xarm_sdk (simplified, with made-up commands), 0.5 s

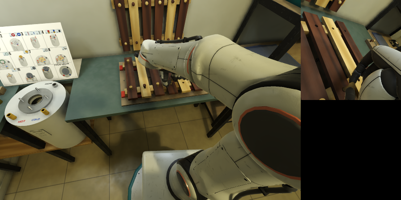R 509 20 66, -5 -13 -99, 69 -72 6, 1, tips 24 50 154, 26 82 156, 9 64 89, -15 61 79, -31 59 72. Camera 13 154 603, 58 -2 -81, -3 -100 0
arm.set_servo_cartesian([509.2, 19.6, 65.8, 176.5, 7.1, 43.2])
arm.set_gripper_position(9)
arm.move_thumb(24.4, 50.0, 153.7)
arm.move_index(25.7, 81.9, 155.8)
arm.move_middle(9.1, 63.6, 89.0)
arm.move_ring(-14.6, 61.0, 79.3)
arm.move_little(-31.1, 59.1, 72.4)

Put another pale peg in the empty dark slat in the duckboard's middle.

arm.set_servo_cartesian([509.0, 21.1, 48.9, 176.5, 7.1, 43.2])
arm.set_gripper_position(0)
arm.move_thumb(25.6, 58.1, 150.8)
arm.move_index(26.9, 74.7, 152.6)
arm.move_middle(9.1, 63.3, 89.6)
arm.move_ring(-15.0, 61.5, 78.9)
arm.move_little(-30.1, 58.4, 73.1)
